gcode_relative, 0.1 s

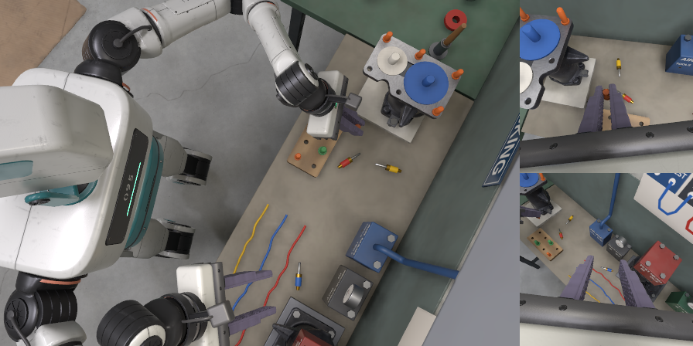R 419 -120 408, 57 19 -80, 31 -95 0, 46. L 554 244 181, 60 0 -80, 1 -100 0, 12. Base. Camera 390 -13 1135, -3 11 -99, 98 21 0

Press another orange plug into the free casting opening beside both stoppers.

T2 G91 G1 X11.5 Y15.2 Z12.2 A0.0 B-0.1 C1.2 S0.0
